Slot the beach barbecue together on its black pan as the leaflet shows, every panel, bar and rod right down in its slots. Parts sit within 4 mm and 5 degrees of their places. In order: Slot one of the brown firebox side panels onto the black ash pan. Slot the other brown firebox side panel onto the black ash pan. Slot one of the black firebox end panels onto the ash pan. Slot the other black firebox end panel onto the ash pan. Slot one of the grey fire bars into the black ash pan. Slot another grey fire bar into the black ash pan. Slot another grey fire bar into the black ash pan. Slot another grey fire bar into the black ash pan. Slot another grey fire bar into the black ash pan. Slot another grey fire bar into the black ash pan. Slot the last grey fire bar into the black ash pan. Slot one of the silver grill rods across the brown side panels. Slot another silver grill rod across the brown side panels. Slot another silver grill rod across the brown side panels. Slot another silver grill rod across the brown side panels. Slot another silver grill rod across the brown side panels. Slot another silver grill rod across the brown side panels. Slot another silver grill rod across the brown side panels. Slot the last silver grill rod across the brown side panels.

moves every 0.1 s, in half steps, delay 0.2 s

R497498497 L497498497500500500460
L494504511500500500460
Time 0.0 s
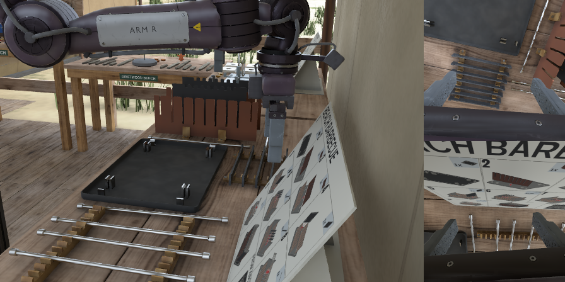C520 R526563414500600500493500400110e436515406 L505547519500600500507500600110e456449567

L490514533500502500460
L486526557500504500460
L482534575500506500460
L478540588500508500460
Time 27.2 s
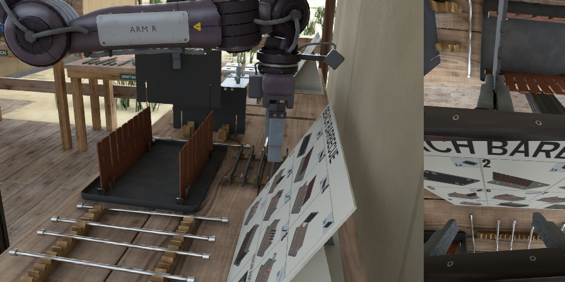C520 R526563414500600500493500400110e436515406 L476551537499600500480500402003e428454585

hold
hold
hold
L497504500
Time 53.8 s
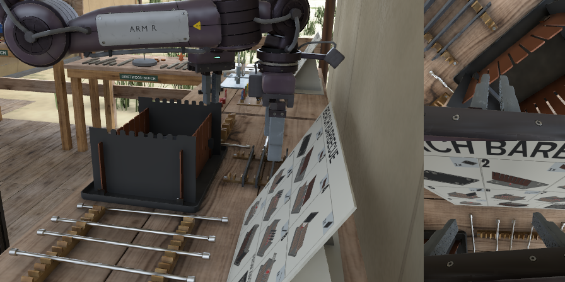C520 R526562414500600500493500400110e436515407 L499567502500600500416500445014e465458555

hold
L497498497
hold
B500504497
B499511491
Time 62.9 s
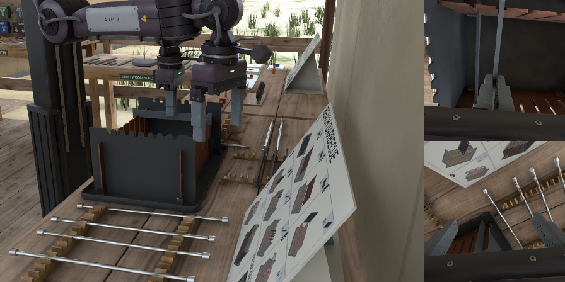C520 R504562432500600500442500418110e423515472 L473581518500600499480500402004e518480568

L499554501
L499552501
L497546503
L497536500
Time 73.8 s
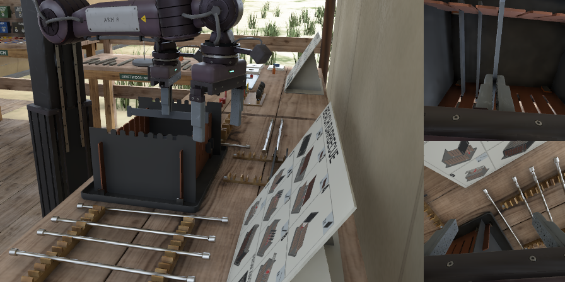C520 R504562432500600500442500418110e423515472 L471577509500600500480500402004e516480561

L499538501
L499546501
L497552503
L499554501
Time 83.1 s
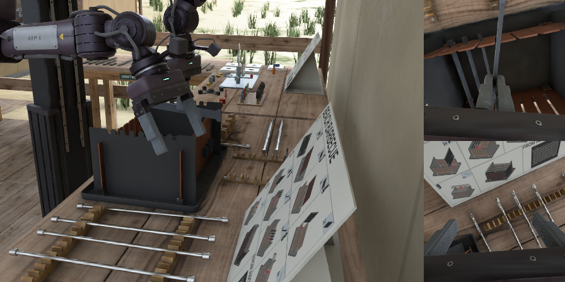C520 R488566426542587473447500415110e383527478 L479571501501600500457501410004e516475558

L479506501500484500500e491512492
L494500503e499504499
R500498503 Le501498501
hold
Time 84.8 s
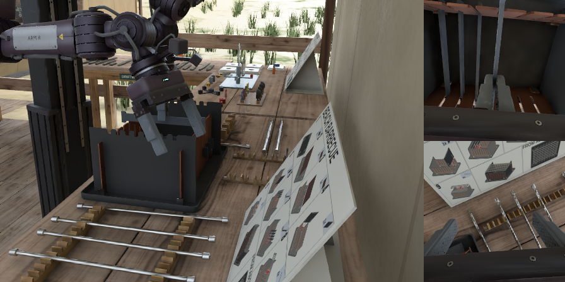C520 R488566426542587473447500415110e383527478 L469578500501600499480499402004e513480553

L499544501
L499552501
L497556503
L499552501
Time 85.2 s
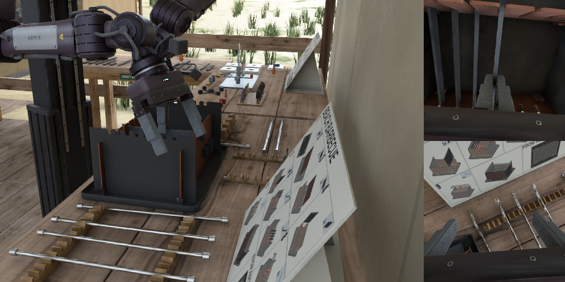C520 R488566426542587473447500415110e383527478 L469588500501600499480499402004e510484553

L500544503
L500536503
L499520501
hold
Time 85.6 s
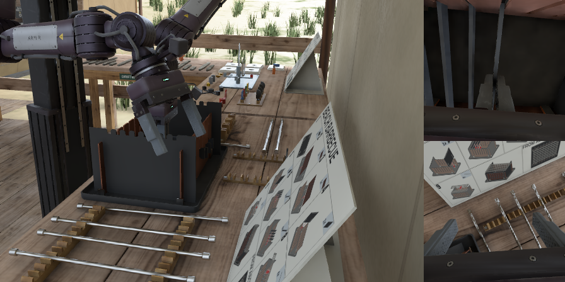C520 R488566426542587473447500415110e383527478 L469599500501600499480499402004e507490552

hold
L500500503500500500510
hold
hold
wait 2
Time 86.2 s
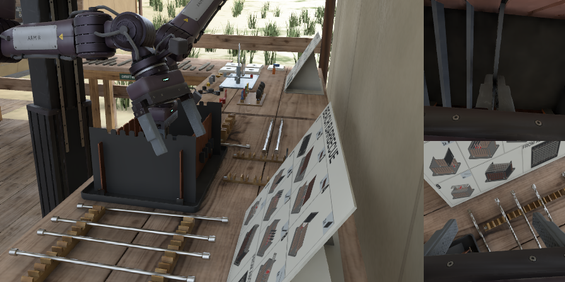C520 R488566426542587473447500415110e383527478 L469601500501600499480499402004e506491552

L497498503
hold
hold
hold
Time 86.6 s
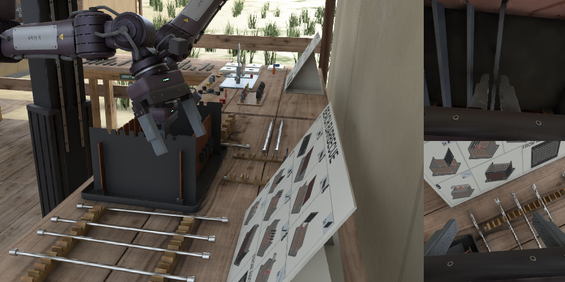C520 R488566425542587473447500415110e383527478 L469601500500600499480499402014e506491552

R493486493500504500500 L499478501e510484496
R483472480500506500500 L500454503
R472460466500510500500 L500430503
R463456455500514500500 L501414501500502500500
R462456451500516500500 L516412501501508501500
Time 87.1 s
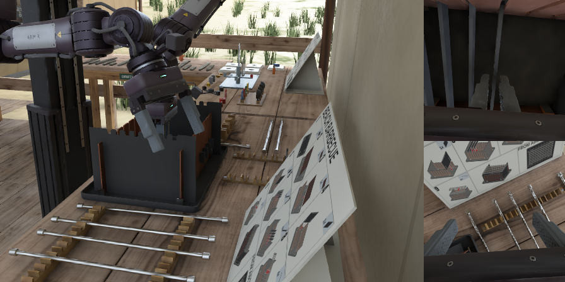C520 R486563423542587472445500416110e384528479 L469596500501600499480499402014e508488552

R463458452500514500500 L533418501501518501500
R472466463500512500500 L557432503500532500500
R480478475500508500500 L578446504500544500500
R490488490 L588452505500548500500
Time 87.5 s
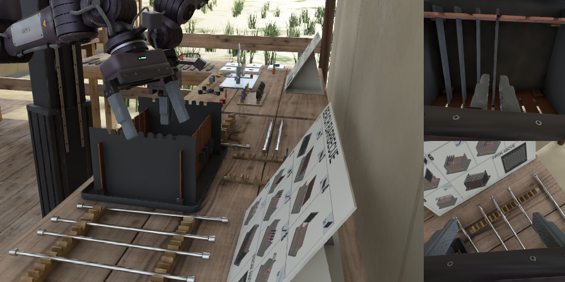C520 R478554412539587468436500423110e387528482 L473578500500600499473499404014e514479554

R497494500 L589454504500550500500
L589456504500550500500e517446525
L588458503500550500500e513448521
L588458503500550500500
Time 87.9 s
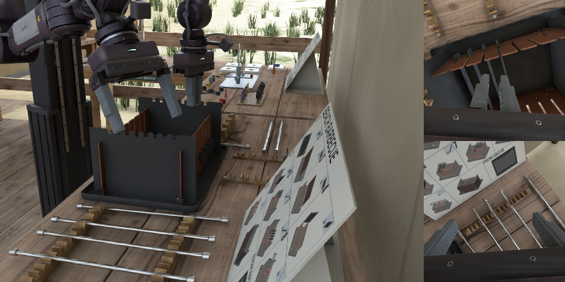C520 R476551409538587467434500425110e389528482 L491566501500600499441499419014e520467562

L588458503500550500500
L583458504500548500500
L578462504500544500500
L559470503499534499500
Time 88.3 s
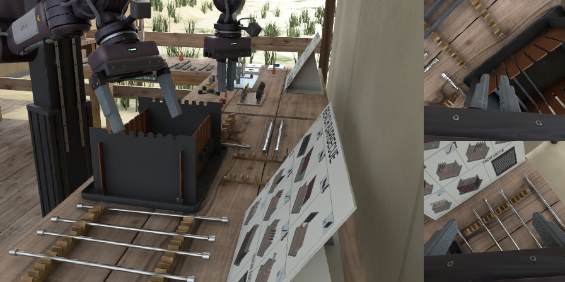C520 R476551409538587467434500425110e388528482 L511557501499600499415498447014e523456567

L540478503500524497500
L520488503501512499500
L504496501500504500500
hold
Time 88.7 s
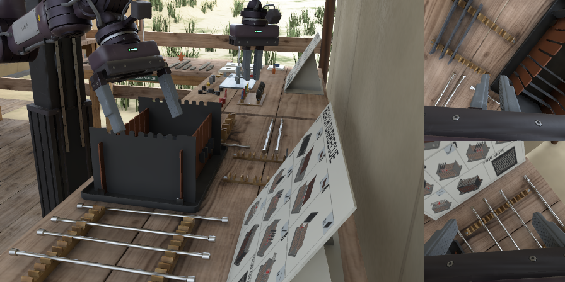C520 R476551409538587467434500425110e388528482 L525551501499600499404499472014e523450569

hold
L497500503
R499504501e501506490 L497506503e499506493
R499516501e501518490 L499516501e499516493
R497528500500502500500e503530494 L499528501e500530494
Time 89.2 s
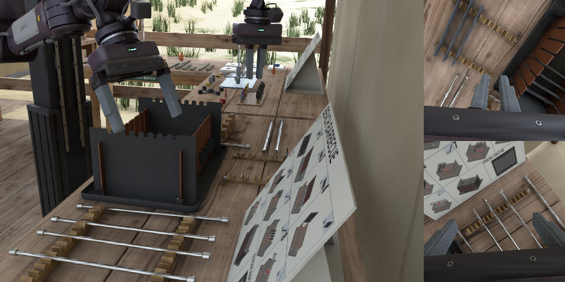C520 R476551409538587467434500425110e388528482 L526550501499600499404499474014e523450569

R499538501e501538496 L499538501e500540494
R499548501e499540493 L499548501e499548493
R499548501e499540493 L499548501e499548493
R497544500e500540494 L499544501e500546494
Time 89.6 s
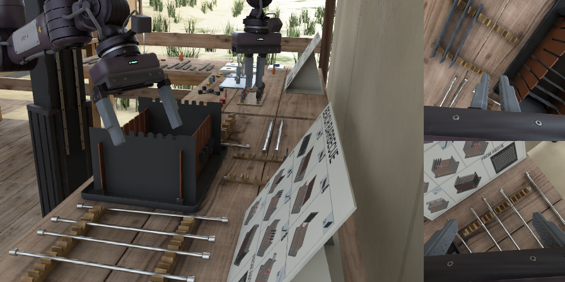C520 R476557409537587467433500426110e388534482 L526557501499600499404499474014e523456569

R496540501e501540496 L497540503e499544496
R497538503e504540496 L497538503e499542496
R499538501e504540496 L497538503e499542496
R499536501e506540494 L499536501e499540496
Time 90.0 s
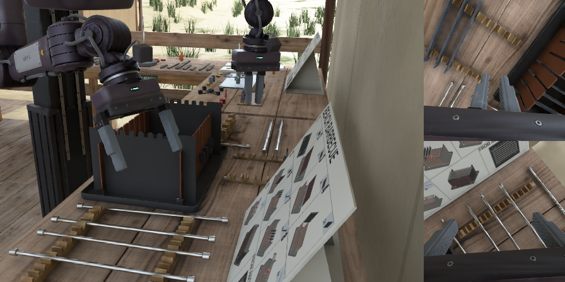C520 R475568409537587467433500426110e387543481 L526567501499600499404499473014e523466569

R499538501e504540496 L499540501e500542494
R499538501e504540496 L499540501e500544494
R499540501e503540494 L499538501e499544496
R499538501e503540494 L499538501e499542496
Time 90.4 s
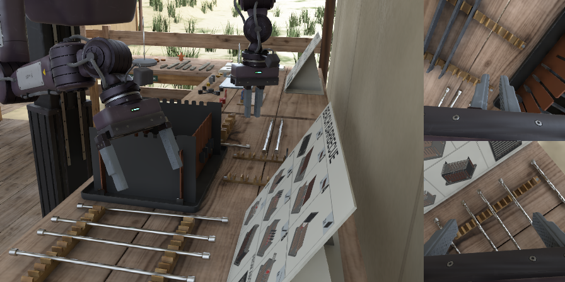C520 R475577409537587467433500426110e387552481 L526576501499600499404499473014e523475569

R499538501e504540496 L499538501e499542496
R499538501e504540496 L499538501e499542496
R499534501e507540496 L497534503e499538496
R499522501e510536499 L497522503e500532497
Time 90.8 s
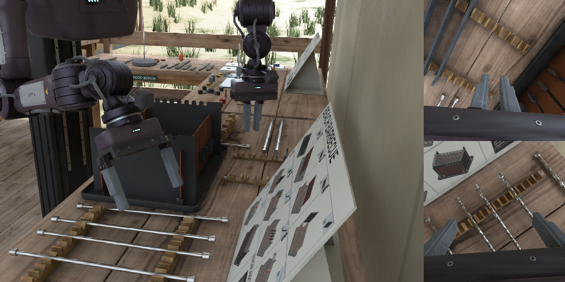C520 R476586409537587467433500426110e387561481 L526585501499600499404499473014e523484569

R499508501e508520497 L499510501
hold
L499498501
hold
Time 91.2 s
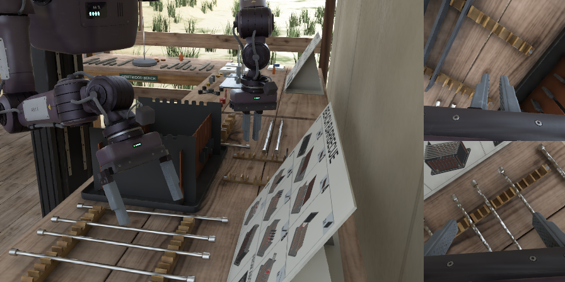C520 R476591409537587467433500426110e388569482 L526591501499600499404499474014e523490569

hold
L513494501500508500505
L533488501500518500500
L554488503501530499500
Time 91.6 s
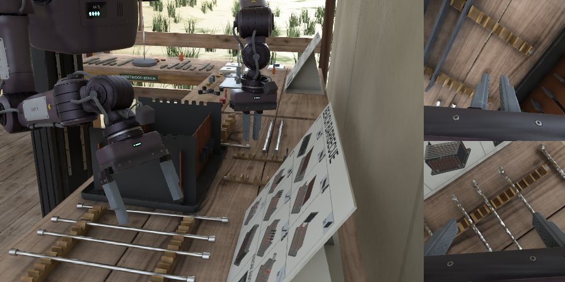C520 R476591409537587467433500426110e388568481 L526591501499600499403499474014e523490569

L568494503501540499500
L574498500499542499500
L569498501499538499500
L554498503499530499500
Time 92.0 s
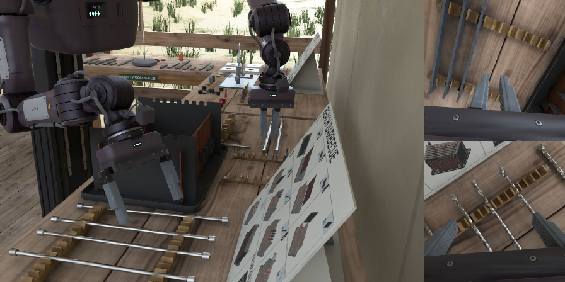C520 R476591409537587467433500426110e388568481 L539589501499600500400499499014e522488567

L537498503499522499500
L517500503501512499500
L504500501501504499500
hold
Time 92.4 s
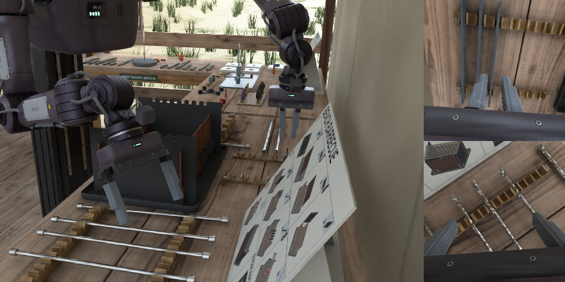C520 R476591409537587467433500426110e388568482 L551589502500600499402500520019e522487564

L497498503
hold
L497502503
L497520500
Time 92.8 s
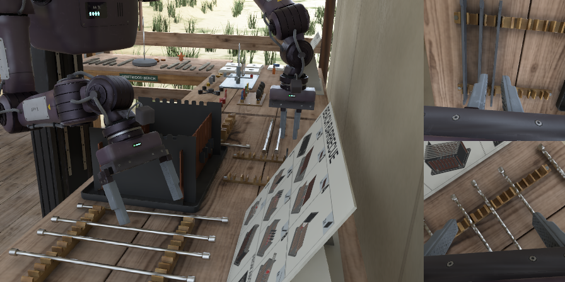C520 R476591409537587467433500426110e388568482 L551589502500600500402500521019e521487563

L497540500
L496562501
L496574501
L494568500
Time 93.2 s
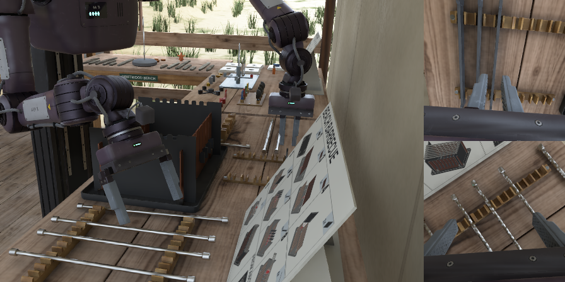C520 R476591409537587467433500426110e388568482 L550595501500600500402500520019e521490562

L496550501500498500480
L497528503
L499510501
hold
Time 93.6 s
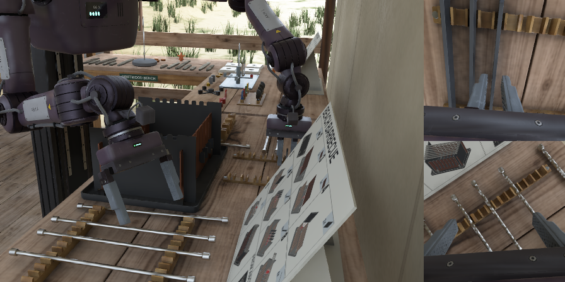C520 R476591409537587467433500426110e388568482 L550609501500600500402500520019e520499558

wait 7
L496498501
hold
hold
L496474501
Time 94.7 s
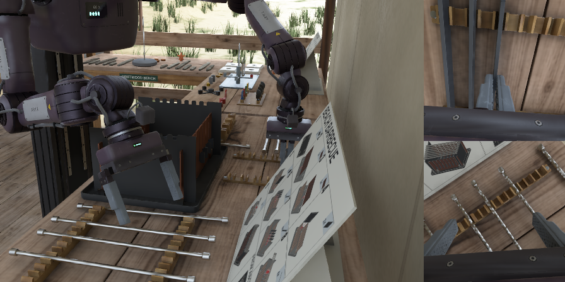C520 R476591409537587467433500426110e388568482 L550610501500600500402500520004e520500558

L496446501499500501500
L493422501499504501500
L486408503500508500500
L467404499500516500500
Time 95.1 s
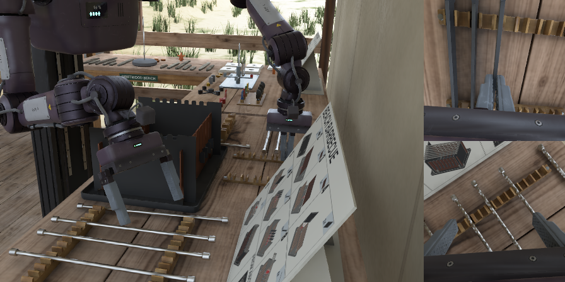C520 R476591409537587467433500426110e388568482 L550602501499600500402500520004e521496560

L446408495500526500500
L426422492500538500500e493440507
L411438490500548500500e492450503
L398458489501554501500
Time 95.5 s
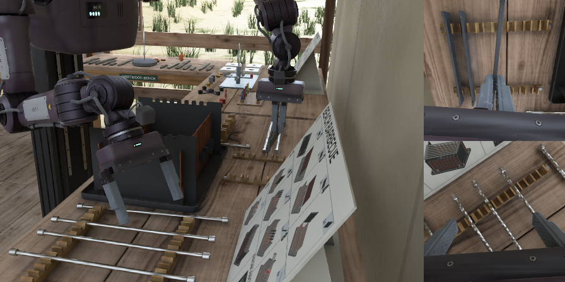C520 R476591409537587467433500426110e388568482 L541582500500600499407500536004e522484566

L395472489501558501500
L391484488500560500500
L391492488500558500500
L390496489500558500500
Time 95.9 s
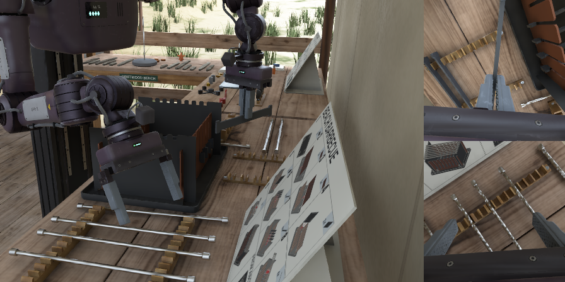C520 R476591409537587467433500426110e388568481 L519574497500600500430500571004e520474566

L390498489499558501500
L390498489499558501500
L391498488500560500500
L395498489500558500500
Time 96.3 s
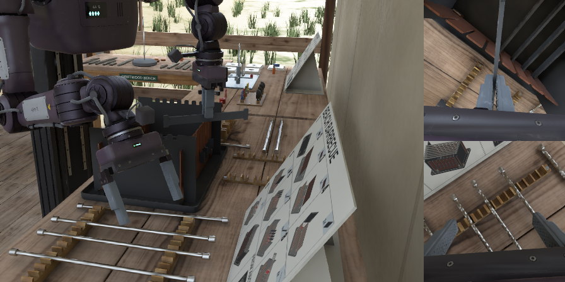C520 R475591409537587467433500426110e388568481 L495574494500600500469500595004e517471559

L400498490500552500500
L419498493500542500500e469490455
L445496496499530501500e476492470
L475496500499514501500e489496486
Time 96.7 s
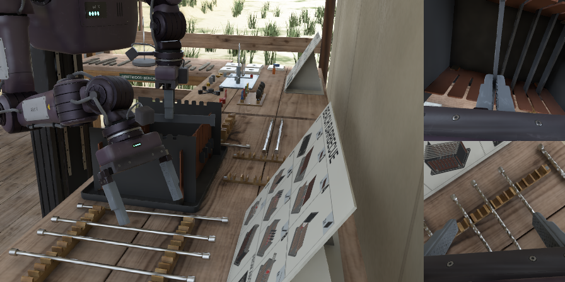C520 R475592409537587467433500426110e388568481 L472574492500600500511500599004e510469547

L494498503500504500500
hold
hold
hold
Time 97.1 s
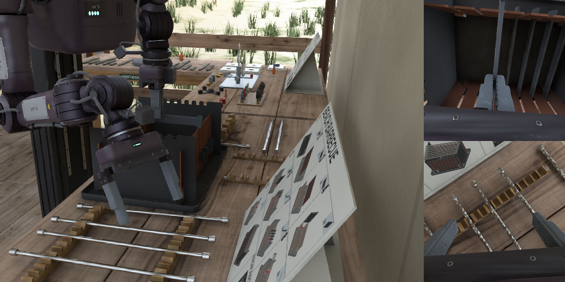C520 R476591409537587467433500426110e388568481 L467574491500600500521500598004e507468543

hold
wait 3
L501510504
L503522506500500497500
L500524506
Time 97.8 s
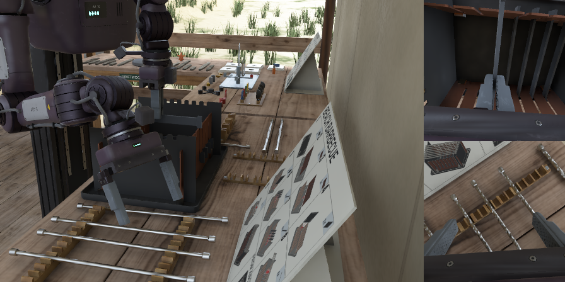C520 R475592409537587467433500426110e388568481 L467574491500600500521500598004e507468542

L497524503
L500528503
L500534503
L500544503
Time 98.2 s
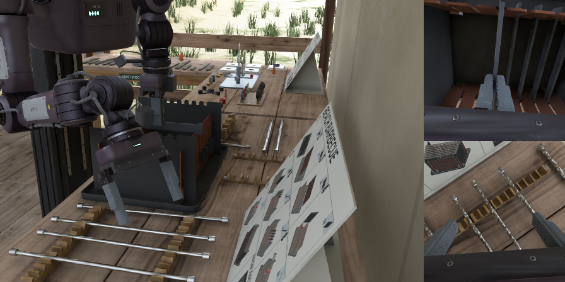C520 R475592409537587467433500426110e388568481 L467579491501600500521500598004e507471540

L499554504
L499558501
L497556503
L499548504
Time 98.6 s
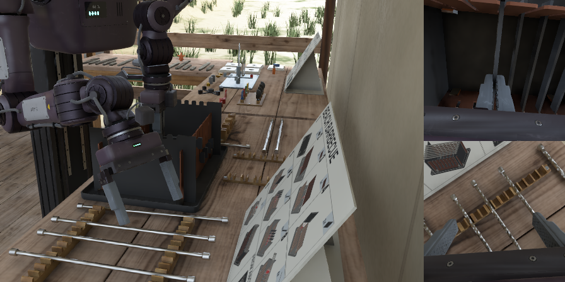C520 R475591409537587467433500426110e388568481 L467589491501600500521500598004e506477537

L500536503
L500518503
L500504503
L500504503
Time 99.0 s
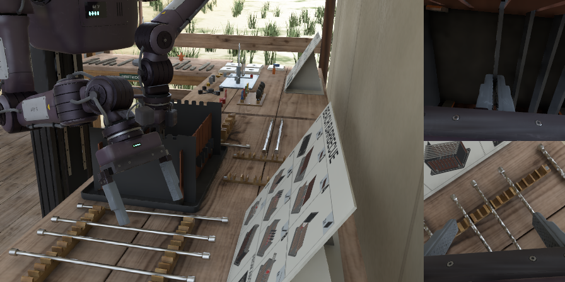C520 R475591409537587467433500426110e388568481 L467601491501600500521500598004e506485534

hold
L500498503
hold
hold
hold
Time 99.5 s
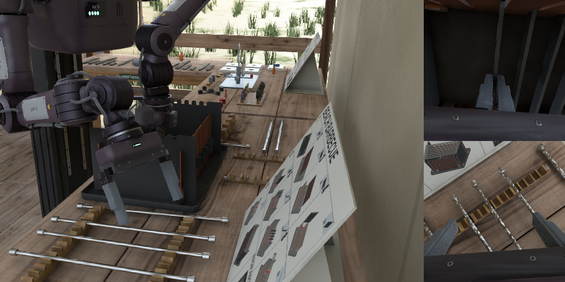C520 R475592409537587467433500426110e388568481 L467601491501600500521500598004e506485534

L500500503500500500510
hold
hold
hold
hold
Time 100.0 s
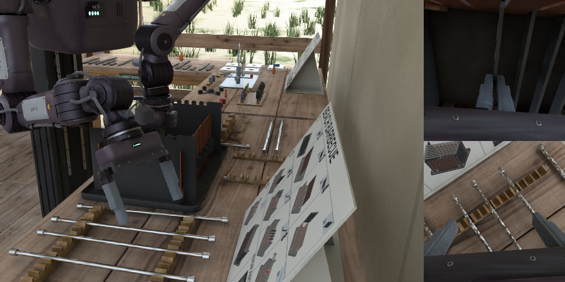C520 R475591409537587467433500426110e388568481 L467601491501600500521500598005e506485534

L499498501
L499496501
L500480503
L499460504
L499432504
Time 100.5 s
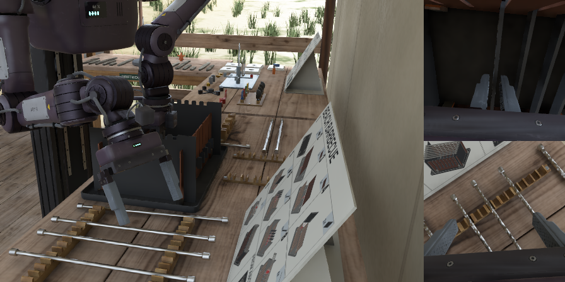C520 R475591409537587467433500426110e388568481 L467601491501600500521500598014e505485534

L500410503500500500506
L521412504500490503500
L545428508500476506500
L574456511501462507500
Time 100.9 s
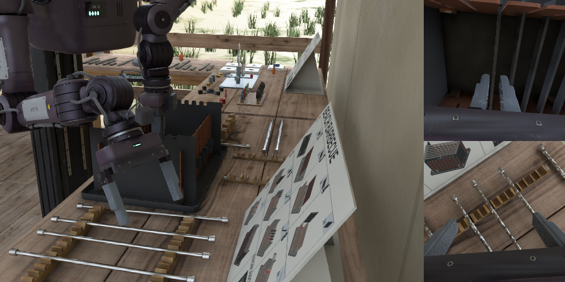C520 R475591409537587467433500426110e388568481 L467587491501600500521500598014e507476538

L595482512500452508500
L603496512500448508500
L605502514500448508500
L603506512497448508500
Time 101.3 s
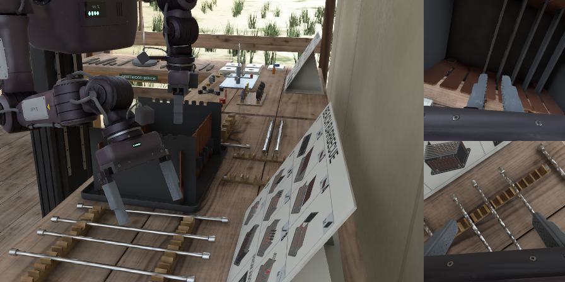C520 R475591409537587467433500426110e388568481 L483576493496600500494500600020e514471552

L603508512496448507500
L605508511497446506500
L605506511497446506500
L605508511494448506500
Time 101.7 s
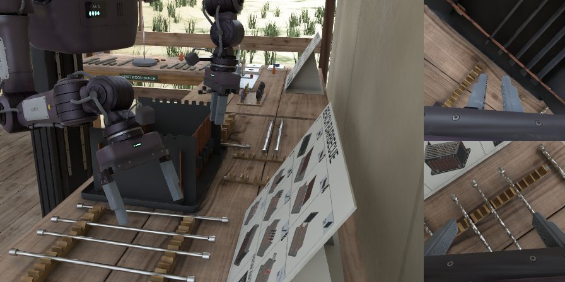C520 R475591409537587467433500426110e388568481 L506578495490599495455500589020e520476566

L606510510493448504500
L603512510493448504500
L603514510493448504500
L600520510493450501500
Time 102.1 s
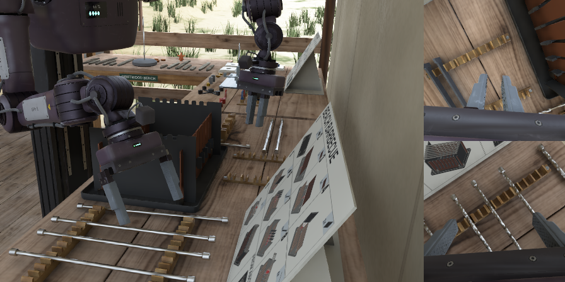C520 R476591409537587467433500426110e388568481 L530580498489599487423499564020e523481574

L593526508493454501500
L569528504494466500500
L541530504497480500500
L518520501499490499500
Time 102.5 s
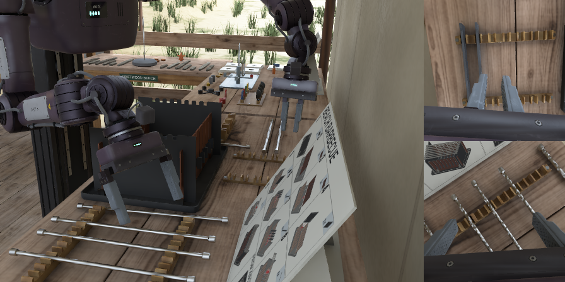C520 R476591409537587467433500426110e388568481 L553585499492597478405499530020e524488576

hold
hold
hold
hold
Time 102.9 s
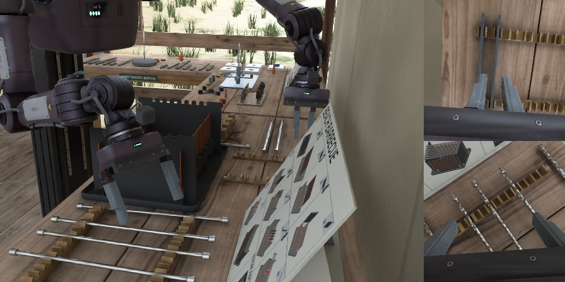C520 R476591409537587467433500426110e388568482 L559589500494597476402499520020e524491574

hold
hold
L496498499
hold
hold
